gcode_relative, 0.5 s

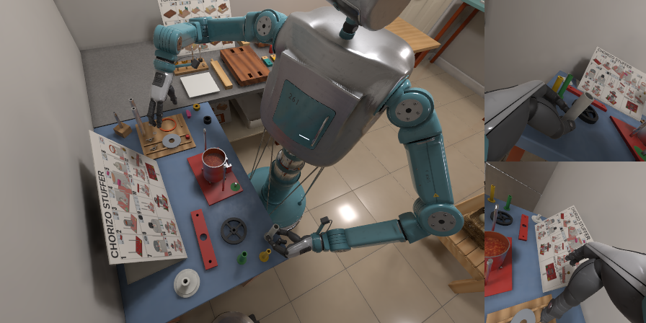R 447 -329 263, 0 0 -100, 90 43 0, 96, tips 15 -12 123, 22 106 124, 4 106 126. L 415 186 41, 13 -93 -35, -99 -14 0, 5, tips 13 -32 123, 18 -61 125, 6 -43 69. Base. Camera 707 213 840, -45 -33 -83, -70 71 10

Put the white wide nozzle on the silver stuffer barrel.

T2 G91 G1 X-42.6 Y-52.9 Z22.1 A17.2 B-5.6 C-20.1 S0.0
T2 M100 (thumb) 2.2 -0.1 -0.1
T2 M100 (middle) 0.0 -0.1 -4.6
